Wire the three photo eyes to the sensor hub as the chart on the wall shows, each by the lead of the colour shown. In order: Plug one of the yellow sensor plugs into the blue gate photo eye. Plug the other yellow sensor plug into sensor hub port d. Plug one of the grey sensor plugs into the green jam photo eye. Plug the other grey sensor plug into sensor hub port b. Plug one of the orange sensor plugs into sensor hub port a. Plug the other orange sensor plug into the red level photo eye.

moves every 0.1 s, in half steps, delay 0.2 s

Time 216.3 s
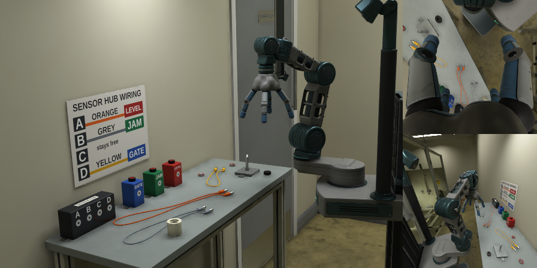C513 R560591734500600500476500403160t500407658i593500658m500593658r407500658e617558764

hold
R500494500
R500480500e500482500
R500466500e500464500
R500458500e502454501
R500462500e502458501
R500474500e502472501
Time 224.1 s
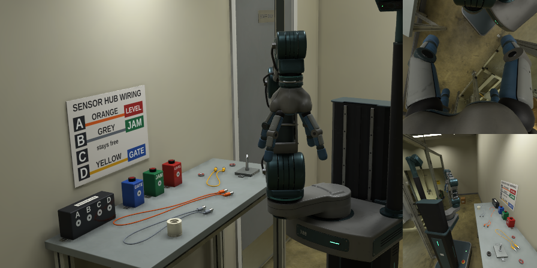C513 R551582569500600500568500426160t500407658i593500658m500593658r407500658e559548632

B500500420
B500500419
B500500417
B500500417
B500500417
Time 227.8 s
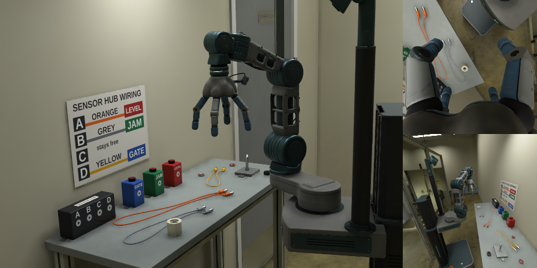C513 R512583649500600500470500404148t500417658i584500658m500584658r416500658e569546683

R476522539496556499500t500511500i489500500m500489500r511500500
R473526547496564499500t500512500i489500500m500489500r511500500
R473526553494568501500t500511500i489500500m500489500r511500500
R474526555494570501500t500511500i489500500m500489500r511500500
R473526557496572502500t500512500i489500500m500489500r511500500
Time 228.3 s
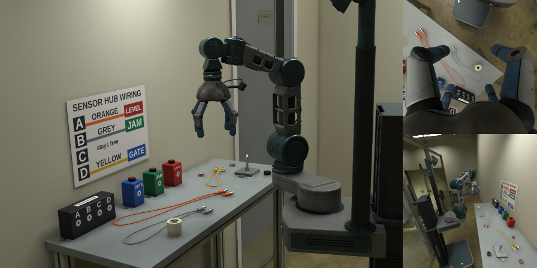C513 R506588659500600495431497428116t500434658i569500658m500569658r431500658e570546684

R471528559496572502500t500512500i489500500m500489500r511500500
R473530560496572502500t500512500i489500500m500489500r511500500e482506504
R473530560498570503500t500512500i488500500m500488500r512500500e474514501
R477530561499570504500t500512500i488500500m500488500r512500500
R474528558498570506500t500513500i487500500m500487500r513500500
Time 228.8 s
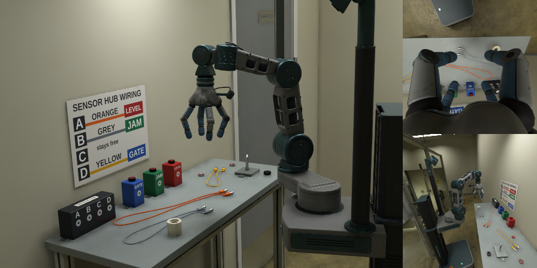C513 R499595674495600492401494486083t500452658i553500658m500553658r447500658e568547685

R476530559498570506500t500513500i487500500m500487500r513500500e474534498
R481528563498572506500t500512500i487500500m500487500r513500500e483536502
R481526563499572504500t500506500i487500500m500487500r513500500e490536507
R477528561499570504500t500503499i495500499m500495499r505500499e488536509
R480526560500570507500t500513494i481500492m500481492r519500492e490534507
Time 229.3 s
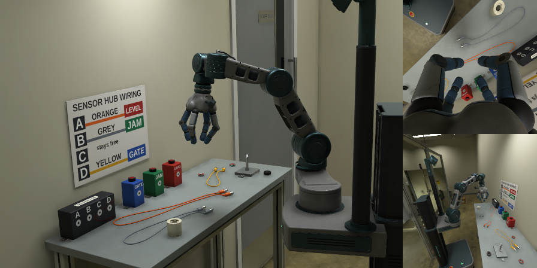C513 R492603692486599497416490554042t500472658i533500658m500533658r467500658e560556685

R483526562501570508500t500504499i494500498m500494498r506500498e490532507
R485526564502570507500t500511496i482500493m500482493r518500493e490530510
R494530572504570511500t500514493i476500487m500476487r524500487e494536508
R506536589506570515500t500498501i503500502m500503502r497500502e506550509
R524542605511566518500t500489505i514500507m500513507r486500507e522564507
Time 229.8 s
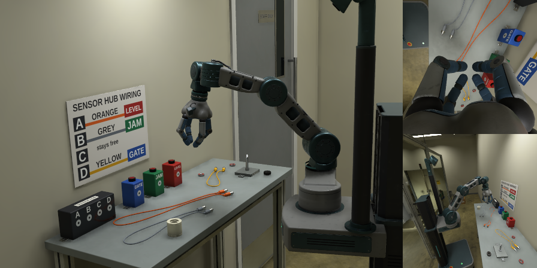C513 R488609708482598507460486591017t500481654i517500653m500517653r483500653e558562687

R536546619517562520500i516500508e529576504
R544550625523560519500i509500504m500509504r491500504
R547552627526558519500
R547552627528558516500e518580506
R547552627530558513500e508564513
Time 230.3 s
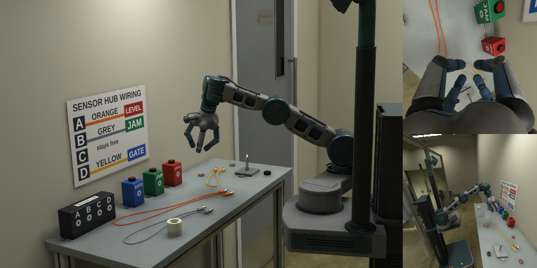C513 R495621738477592532520472594032t500474657i526500657m500525657r474500657e562579689

R544552625532558511500e500554520
R541554625532558507500e486548532
R539556621530554503500e475536544
R531560610527544500500e470534547
R521562593520532500500
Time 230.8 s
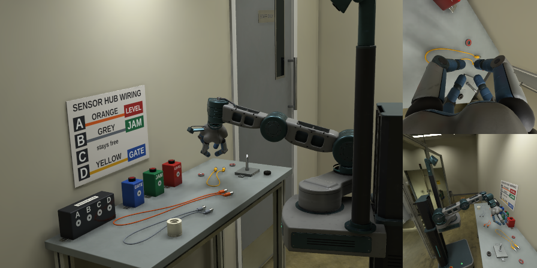C513 R508634772495578563566456561034t500474657i526500657m500526657r474500657e562595694

R511560566513518500500
R503550542507508498500
R501532523
R499518512
hold
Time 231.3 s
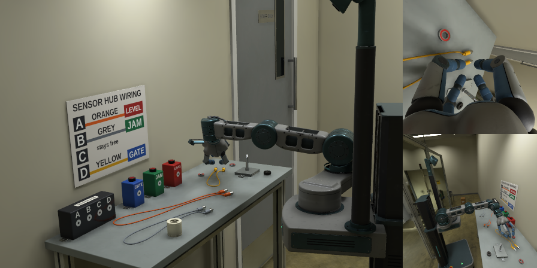C513 R512649791510570571577449539034t500474657i526500657m500526657r474500657e555605705

hold
hold
R498506513500498500500
R496514529500496500500
R495524544499494502500
R493528550499492502500
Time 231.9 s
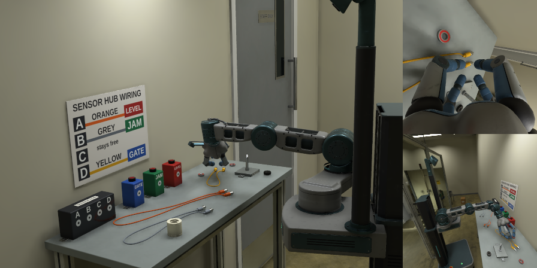C513 R512651792509569572576449540034t500474657i526500657m500526657r474500657e555606706

R494530548500492500500
R495532541
R497528528
R501522516
R501518506
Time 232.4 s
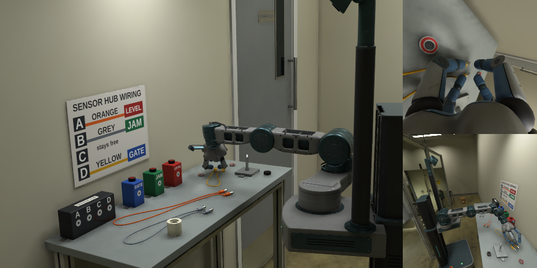C513 R511658804506570571574449544034t500474657i526500657m500526657r474500657e555611714

R500516503
R500510500
R500508500
Rt500498501r498500501
Rt500503501i495500500m500495500r503500501
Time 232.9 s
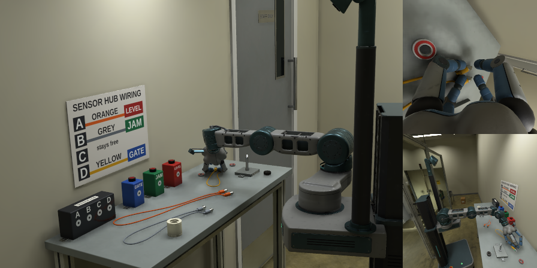C513 R510662806505569572574449544032t500475657i526500657m500526657r475500657e555613715

hold
Rt500504501i495500500m500495500r503500501
R502506501t500499500i495500500m500495500r498500500
Ri495500500m500495500r498500500
Ri495500500m500495500
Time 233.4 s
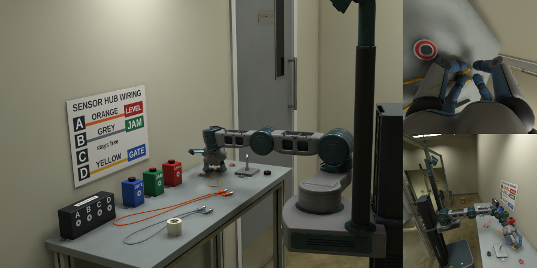C513 R510662806505570572574449544024t500479657i522500657m500522658r479500657e555613715

Ri495500500m500495500
Ri495500500m500495500
Ri495500500m500495500
R500504500i495500500m500495500
Ri495500500m500495500
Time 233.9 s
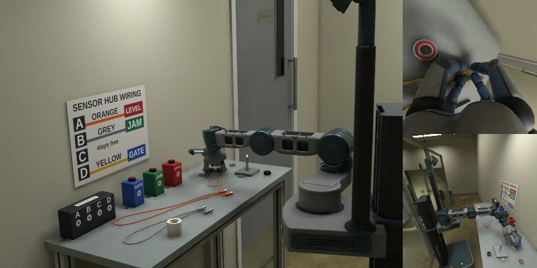C513 R510662806505569572574449544017t500479657i515500658m500515658r479500656e555613715

Ri495500500m500494500
Ri494500499m500494499
Ri493500499m500493499
Ri492500498m500491498
Ri491500498
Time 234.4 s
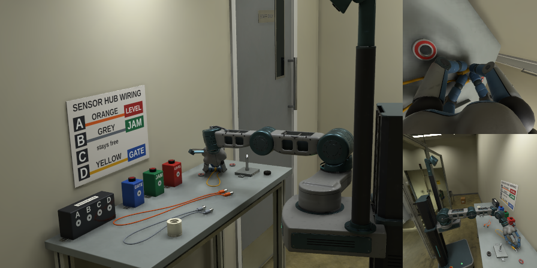C513 R510662806505569572574449544013t500479657i511500659m500511659r479500656e555613715

Rt500502500i490500495m500490495r503500499
Rt500507497i482500489m500482489r511500495
Rt500512494i474500483m500474483r519500491
Rt500512494i474500483m500473483r519500491
Rt500509496i477500486m500477486r515500493
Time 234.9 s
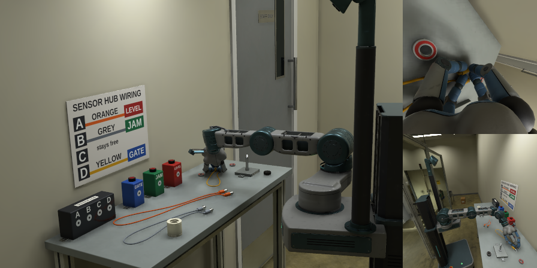C513 R510663806505570572574449544010t500480656i509500660m500510660r480500656e555613715

Rt500507497i481500488m500480488r511500495
hold
R500502500
hold
Ri479500488m500479487r513500494
Rt500509496i477500486m500477486r515500493
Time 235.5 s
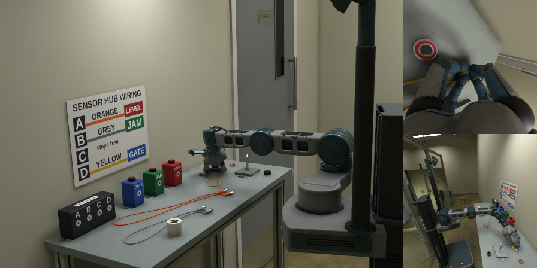C513 R511663806505570572574449544009t500481656i509500659m500509660r481500656e555613715

R500496500t500510495i475500484m500475484r517500491
R500488500t500511495m500474483r518500491
R499474502t500509496i478500486m500477486r514500493
R500464500t500507497i481500488m500481488r511500494
R500456500
R500452500i481500489
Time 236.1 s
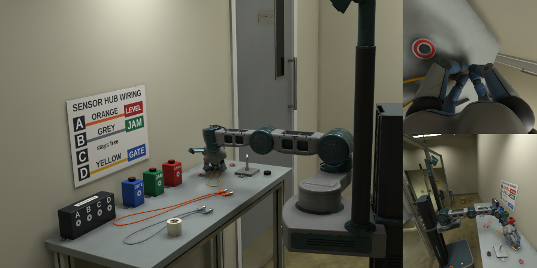C513 R511660806505570572574449544008t500481656i509500659m500509659r482500656e555612715

R500466500t500504499i486500493m500486493r506500498
hold
R502498501500500500500m500486492
Rm500485492r507500497
hold
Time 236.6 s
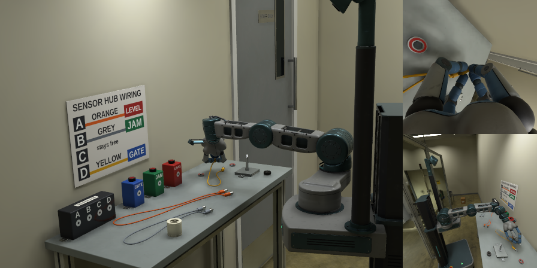C513 R510652806505570572574449544010t500481657i509500659m500509660r481500656e555606715

hold
hold
hold
hold
hold
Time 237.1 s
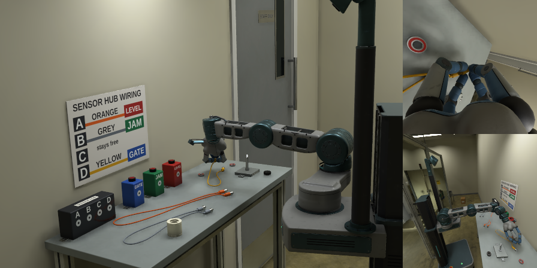C513 R511652806505570572574449544010t500481657i509500659m500509660r480500657e555606715

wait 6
Re505370506
R500498500e473258520
R500494490i484500491m500484491r509500495e473292513
R501486476t500506497i482500490m500482490r511500495e486348495
R499448462498498503500t500508496i480500488m500480488r513500494e501394478
R493436460497496500500t500509495i478500487m500478487r514500493
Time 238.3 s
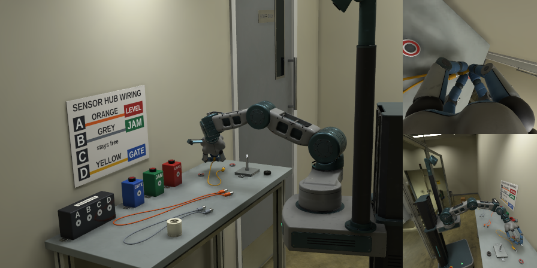C513 R510651809506569572574448543010t500481657i509500659m500509660r481500656e552585718

R475434447498488499500t500510495i476500485m500476485r516500492
R460440420498480499500t500511494i474500483m500474483r518500490
R449458395498472499500t500509495i477500485m500476485r516500491
R444482384498468499500t500510495i475500484m500474484r518500491
R441498379500466500500r518500490
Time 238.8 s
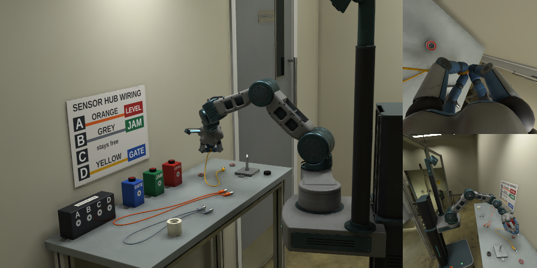C513 R503634792497569572569449552008t500482656i509500659m500509659r482500656e557563706

R440502376500464500500
R440502376498462499500e519486454
R442500377498462499500e518488459
R442500377498464499500e511492461
R439500377500464500500
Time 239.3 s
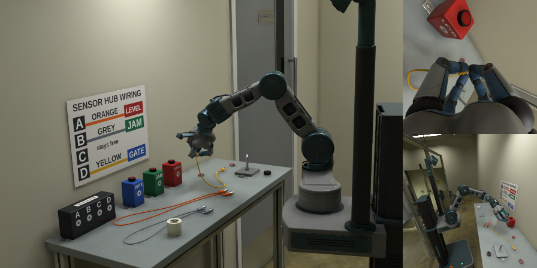C513 R489633763476569568551449569008t500482656i509500659m500509659r482500656e561558696

R441502379500464500500t500508496i478500486m500477486r514501492
R441500379500462500500t500504499i484500491m500484491r508501496
R442500377498462499500t500503499i486500492m500486492r506501497
R441502379498464499500r507501497
R437508381499464502500r507501497
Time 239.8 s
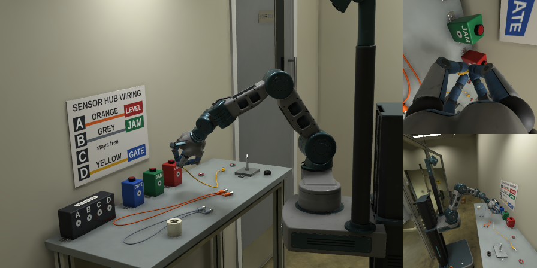C513 R473633731455569557525449582009t500481656i509500659m500509659r481500656e563556686

R436518388499466502500r507501497
R437544413500472500500i485500492m500484491r508501496e457526478
R442568444500482500500i486500492m500485492r507501497e443540480
R455574474500490500500t500505498i483500491m500483491r509501496
R469564495t500507497i481500489m500481489r512501494
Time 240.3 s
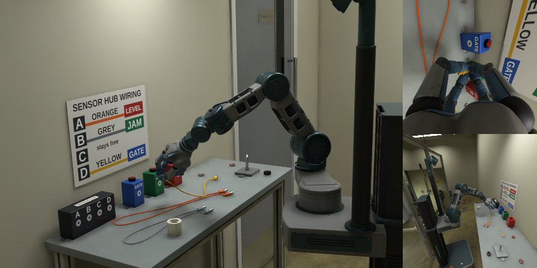C513 R457638701441569541500449586010t500481656i509500659m500509660r481500656e556558680

R482542501t500508496i479500488m500479487r514501493
R490524503t500509496i477500486m500477486r515501492
R496510502t500508497i479500488m500479488r513501494
Rt500503499i486500492m500486492r507501497
Rr506500497
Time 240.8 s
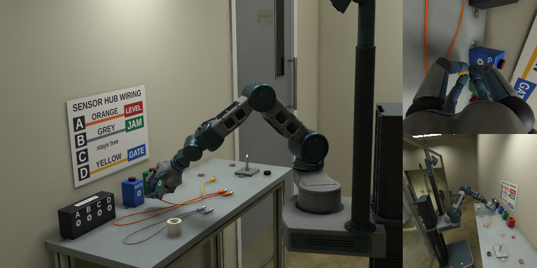C513 R449652697439569538496449586009t500481656i509500659m500509659r481500656e545565677

hold
hold
hold
R486498509t500508496i480500488m500480488r513500494
R471498519500498500500t500512494i474500483m500473483r519500490
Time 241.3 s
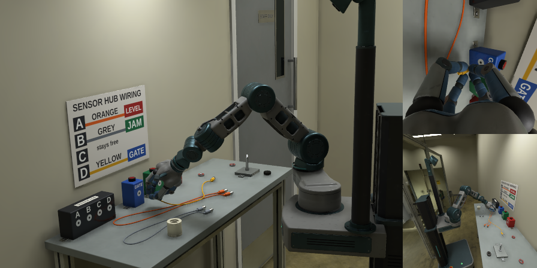C513 R449652698439569538496449586010t500481656i509500659m500509659r481500656e545566677

R470500520i473500483
R479500514r519500490
R487498508t500511494m500473483
R488498506
R491500506
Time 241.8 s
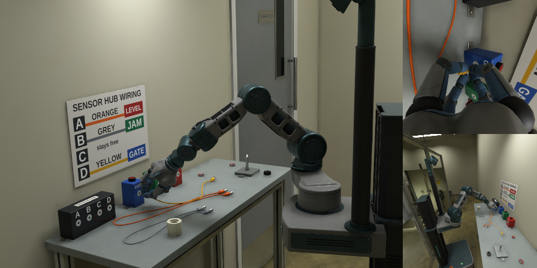C513 R444652701439569538495449586008t500482656i509500659m500509659r482500656e541567679

R492500507
R491500508
R487500510t500512494i471500481m500471480r521500488
Rt500515492i467500477m500467476r525500485
Rt500518490i463500472m500463472r529500481
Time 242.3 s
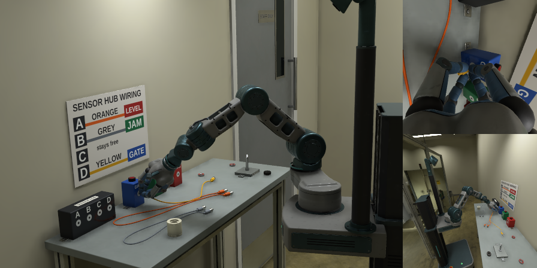C513 R441652702439570538495449586008t500482655i509500659m500509659r482500656e540568680

Rt500521487i460500467m500459466r533500477
R494500508t500523485i457500462m500456461r536500473
Rt500525484i455500459m500454458r538500471
Rt500521487i459500465m500458464r534500476
R495500504r530500478
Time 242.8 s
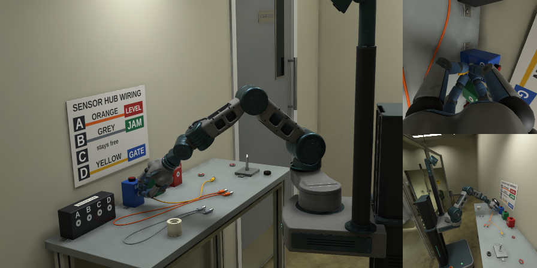C513 R441652703439570537494449586006t500483654i508500659m500508659r483500655e539568680

R499502502t500521487i458500463m500457463r531500477
R500502500t500519489i461500468m500461467r528500480
Rt500510496i480500484m500479484r516500492
Rt500499502i504500496m500504496r499500501
Rt500495504i513500499m500513499r493500504
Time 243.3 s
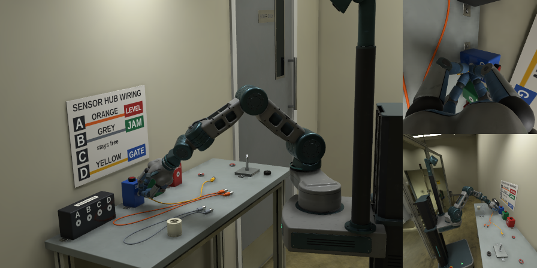C513 R441652703439569538495449586005t500484654i508500659m500508659r486500654e540568680

R498502499t500494503r492500504
Rt500494502r491500503
R498502499t500495501r493500502
hold
R500500500500500503500t500497499i506500500m500506500r495500500
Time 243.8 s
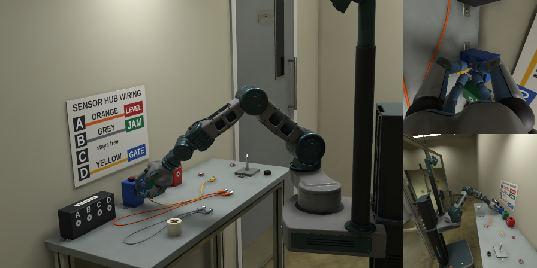C513 R441652703439569538495449586021t500479658i519500657m500519657r480500658e539568680

R501502498506502509500t500499499m500507500r498500499
R503504500509502514500i507500500m500507500r500500499
R504504501511502516500i506500501m500506501
R504502501508502513500m500505501
Rm500503501
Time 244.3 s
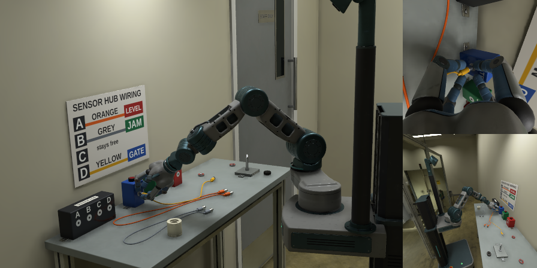C513 R441653702435565540499446584030t500475657i524500657m500524657r474500658e540569678

Rm500500501
Ri499500500m500498500
Rt500503500i496500500m500495500r503500500
hold
Rt500503499i495500498m500494498r506500498
Rt500511495i483500492m500483492r517500492
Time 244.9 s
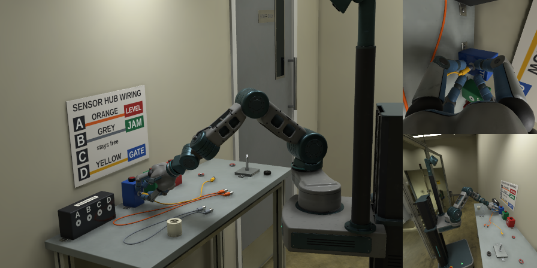C513 R441653703432559543503443582028t500477657i524500657m500524657r477500657e540570677

Rt500521488i469500481m500468481r532500480
R500502500t500529482i460500471m500461470r542500469
Ri471500478m500471477r539500470
Ri473500479m500474479
R497500500t500526484m500474479r538500471
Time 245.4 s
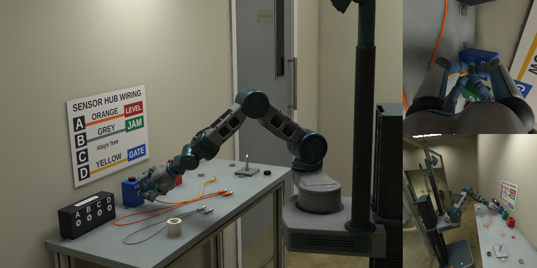C513 R442653703432559543503443582007t500482655i509500650m500508650r483500655e540570677

R496500502
R494498505
R490496510
R485496514
R480496517
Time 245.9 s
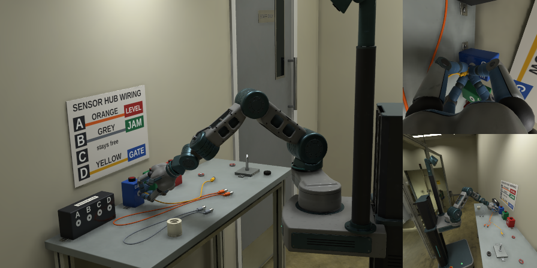C513 R441653703432560543502443582007t500482655i509500650m500508650r483500655e539570677

R478498519
R482500517
R485498516
R488498513
R490498513
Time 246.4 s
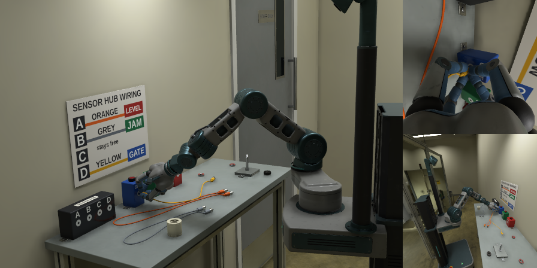C513 R440653703433561542501444583007t500482655i509500650m500508650r483500655e538571678

hold
hold
R494498508
R498498503
R500498500
R504498498e505506496
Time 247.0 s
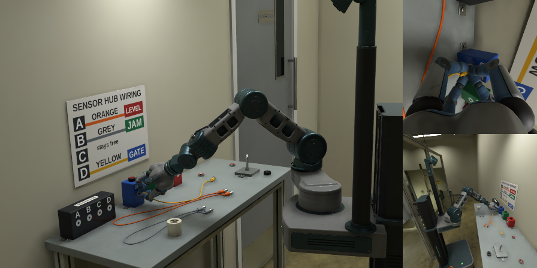C513 R440653703432560542502444583007t500482655i509500650m500508650r483500655e539571678

R504498498
R502498497502500501500
hold
R502498497
hold
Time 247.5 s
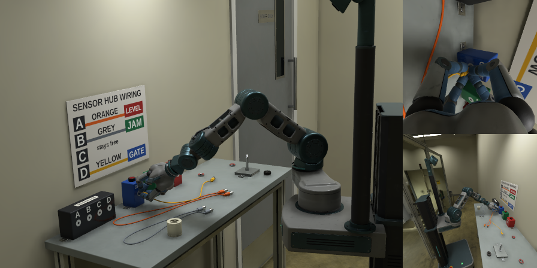C513 R440653703432559543503443582007t500482655i509500650m500508650r483500655e539571677

hold
Rt500514493i486500491m500486491r522500488
Rt500499500i499500500m500500501r501500500
Rt500498500i502500500m500502500r498500500
Rt500498499i502500499m500502499r498500499
Rt500499499i501500499
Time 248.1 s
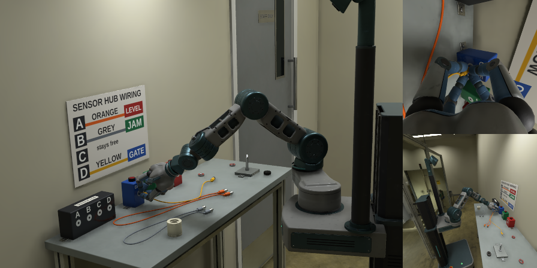C513 R440653703432559544503443582011t500480656i511500652m500509652r481500656e539571677

Rm500500499
R503498500
R504492498
R509484494
R513476492498500499500t500501500
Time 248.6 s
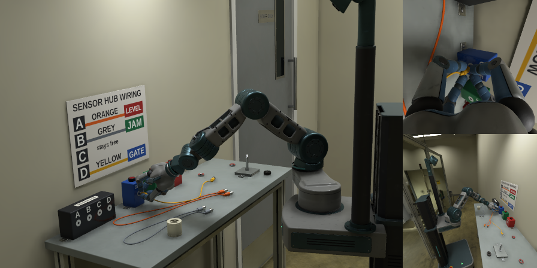C513 R441652703432559543503443582015t500478655i513500651m500511651r478500655e540571677

R520468487498500496500i501500501m500503501r499500500
R528460483496500495500t500498501i507500503m500508503r497500501
R533458479495500494500t500497502i510500505m500511505r496500502
R533460479496500492500t500496502i510500505m500510505r496500502
R528468483496500492500i508500504m500508504
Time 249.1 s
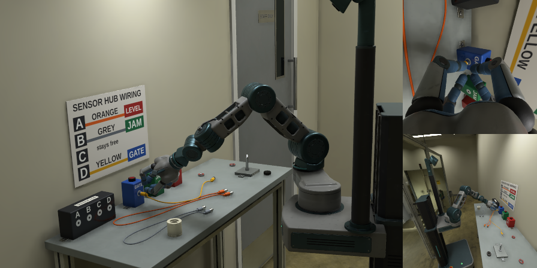C513 R446645699433561542501444583019t500477656i516500653m500516652r478500656e545566677

R520474487496500495500
R513482492m500503501
hold
Ri501500500
hold
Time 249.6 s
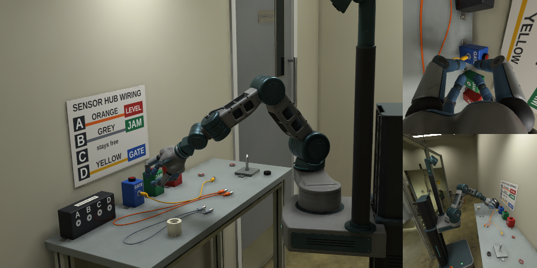C513 R452638696436565540499447585032t500474657i525500657m500525657r475500657e553560677

hold
R508500509500506500500
R517500520501514498500
R531500535501524498500
R545500551500536500500
R562500568500548500500m500501500
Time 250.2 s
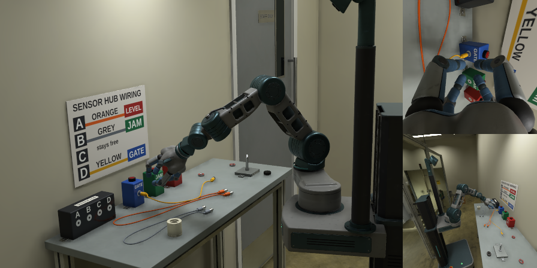C513 R454638698438566543503447585032t500474657i526500657m500526657r475500657e553560677

R574500582500558500500r499500500
R581500592501564498500e486514502
R584500595501566498500e478520506
R586500596501568498500e470520513
R584500598501568498500e469518522
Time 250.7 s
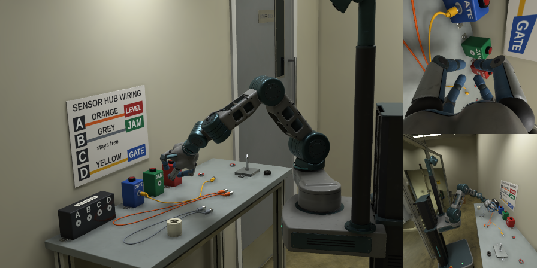C513 R470638717462566565538447576033t500474657i526500657m500526657r474500657e552561677

R586500599501568498500
R584504598501568498500
R579516591501560498500
R572530581501548498500
R555542561502530501500
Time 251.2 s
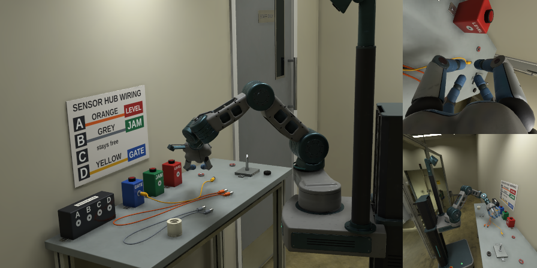C513 R496639745510566574576446537033t500474657i526500657m500527657r474500657e542567686

R536546539502514501500
R519536522
R510520510
R505508504500500500500
hold
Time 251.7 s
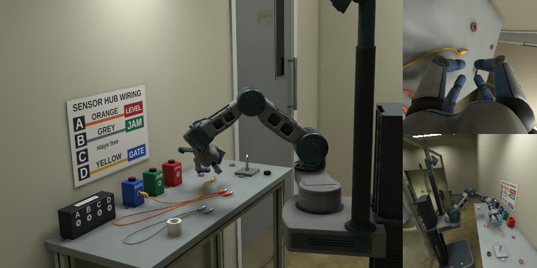C513 R507648757524565572582446522033t500474657i526500657m500527657r474500657e540571691

hold
hold
R499508512
R497518525
R493528540
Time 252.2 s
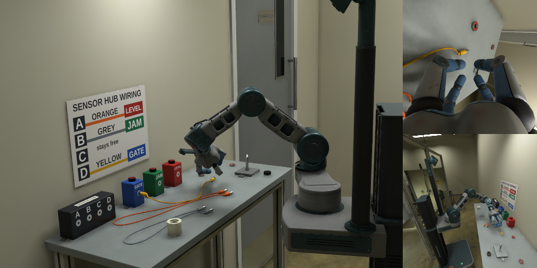C513 R507649757524565572582446522033t500474657i526500657m500527657r474500657e540571691

R492534544
R495536544
R498536536
R501528523e500522513
R502522514
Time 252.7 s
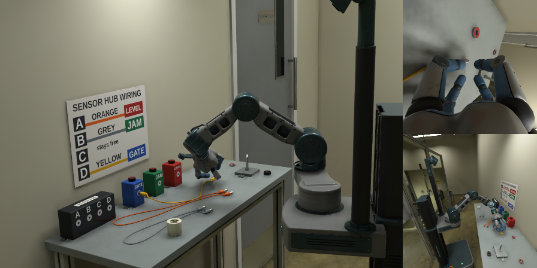C513 R506657768525565572581446521033t500474657i526500657m500527657r474500657e537577697

R502518507
R500516503
hold
Rr499500501
Rt500498501
